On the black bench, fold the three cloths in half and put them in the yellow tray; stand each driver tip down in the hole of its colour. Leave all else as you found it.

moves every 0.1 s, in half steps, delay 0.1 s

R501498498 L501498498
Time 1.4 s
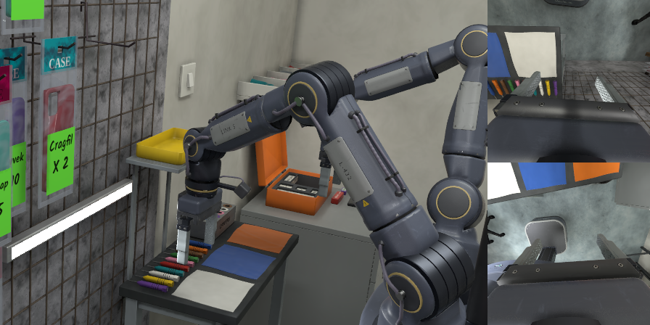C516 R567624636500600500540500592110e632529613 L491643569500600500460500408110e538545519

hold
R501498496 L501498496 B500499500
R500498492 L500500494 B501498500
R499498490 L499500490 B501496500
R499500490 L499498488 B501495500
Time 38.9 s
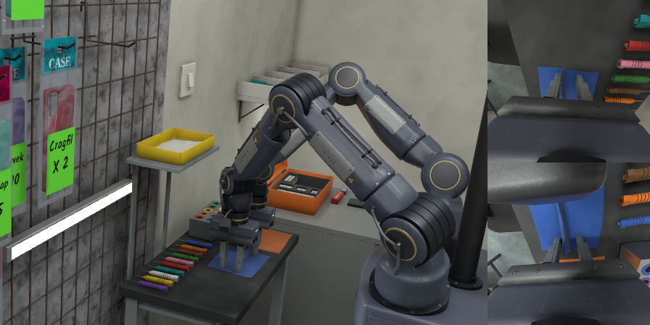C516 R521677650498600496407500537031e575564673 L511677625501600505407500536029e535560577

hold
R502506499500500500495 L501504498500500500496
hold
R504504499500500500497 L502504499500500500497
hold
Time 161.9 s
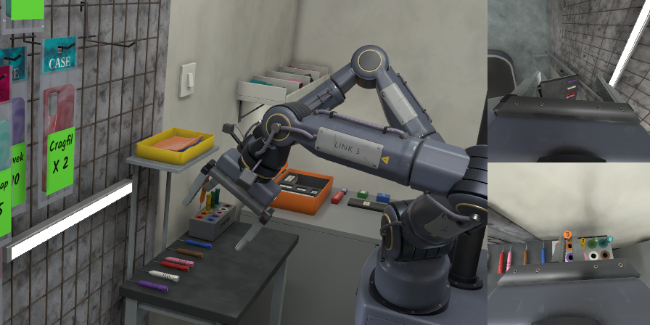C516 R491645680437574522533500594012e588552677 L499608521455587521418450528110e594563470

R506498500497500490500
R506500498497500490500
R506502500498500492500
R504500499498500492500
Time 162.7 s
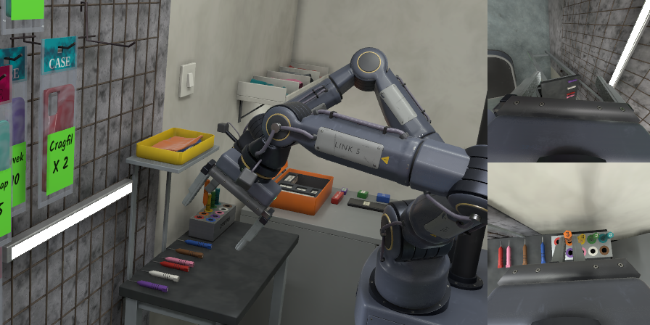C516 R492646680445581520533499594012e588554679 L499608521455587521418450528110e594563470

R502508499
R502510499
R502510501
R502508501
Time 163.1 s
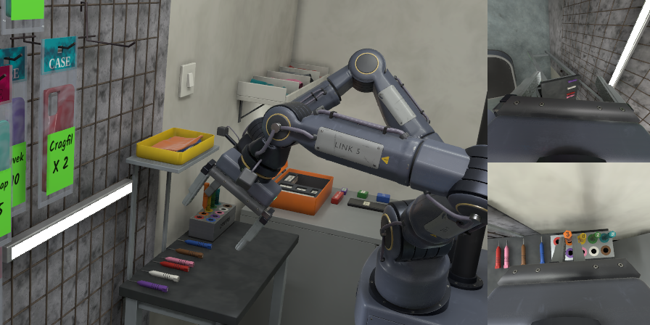C516 R492648680445581520533499594012e587555679 L499608521455587521418450528110e594563470

R502508499
R502508499
hold
R502502501
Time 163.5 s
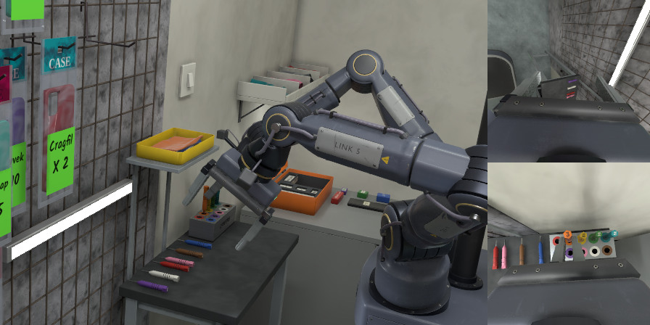C516 R492650680445581520533499594012e586555679 L499608521455587521418450528110e594563470

hold
hold
R502498499
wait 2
R502504501498500501500
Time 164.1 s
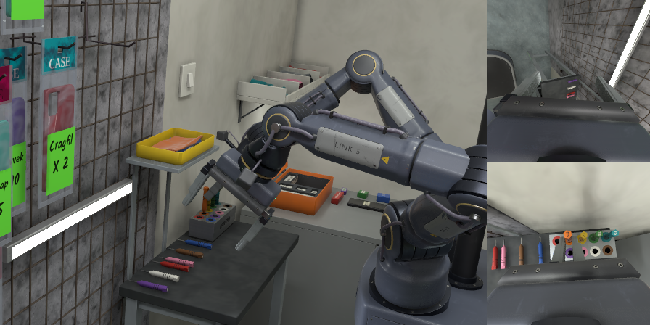C516 R492651680445581520533499594012e586556679 L499608521455587521418450528110e594563470

R502508499
R502510499
R502508499
R502510501
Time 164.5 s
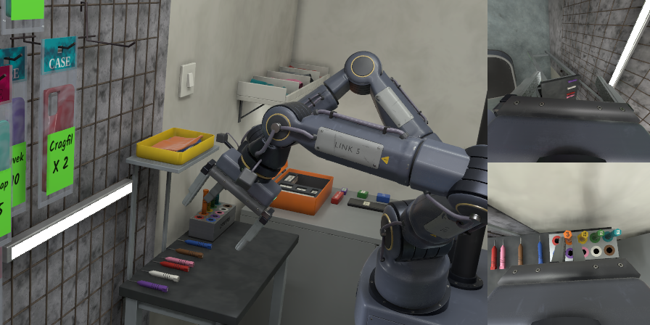C516 R492653680445581519533500594012e585556679 L499608521455587521418450528110e594563470

R502510501
R502510499
R502510499
R502510499
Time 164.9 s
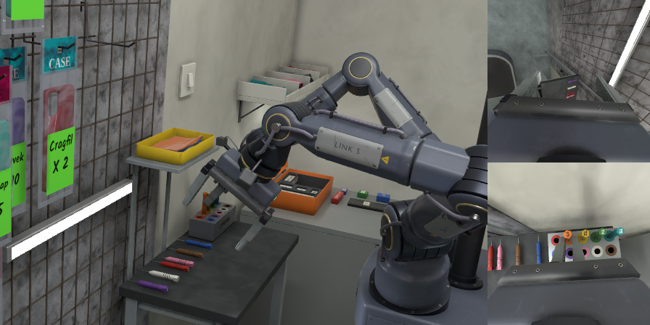C516 R492655680445581520533500594012e584557678 L499608521455587521418450528110e594563470

R502510501
R502510501
R502508501
R502506499
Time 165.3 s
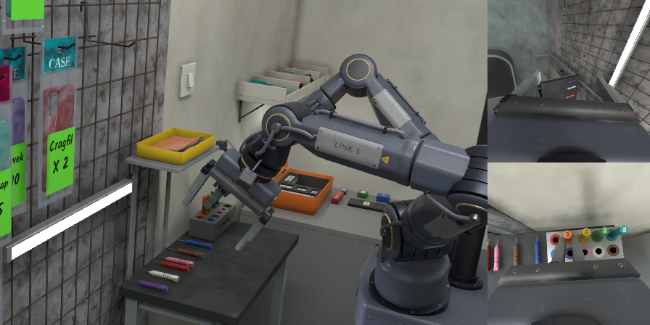C516 R492658680445581519533500594012e583558678 L499608521455587521418450528110e594563470

hold
hold
R502498501500500500510
R502498501500500500507
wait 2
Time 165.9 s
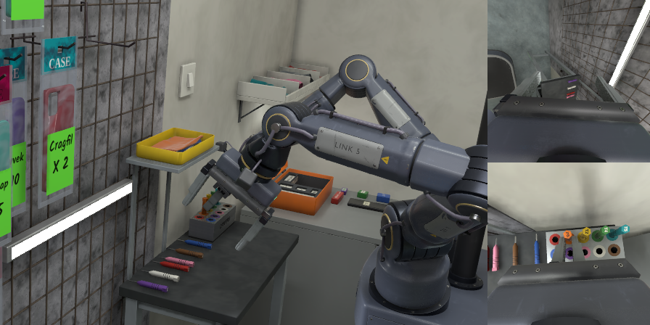C516 R492659680445581519533500594012e582559678 L499608521455587521418450528110e594563470

hold
hold
hold
R504496499
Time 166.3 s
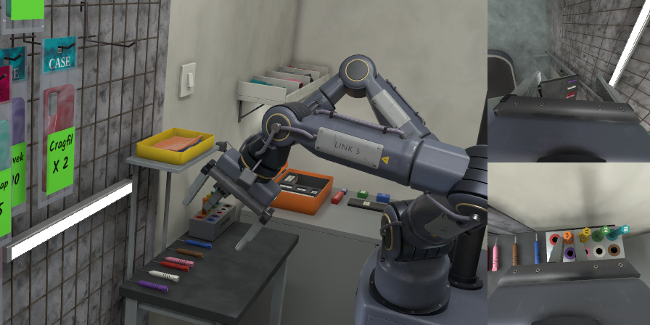C516 R492659680445581520533500594019e582559678 L499608521455587521418450528110e594563470

R506494498
R510488497
R513482496
R517476495
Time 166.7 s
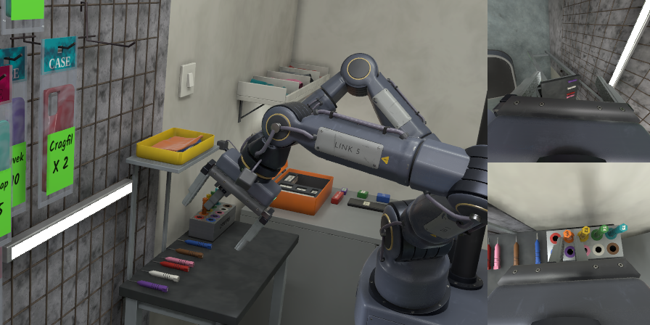C516 R493658679445581520533500594019e583558678 L499608521455587521418450528110e594563470

R519474495
R515480496
R508490498
hold
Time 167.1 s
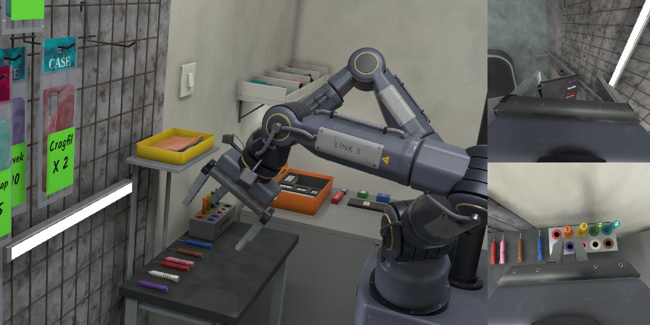C516 R496653678445581520533500594019e587554677 L499608521455587521418450528110e594563470

hold
R509496495504494501500
R517492487509490502500
R526488480514486504500
R531486477518482505500
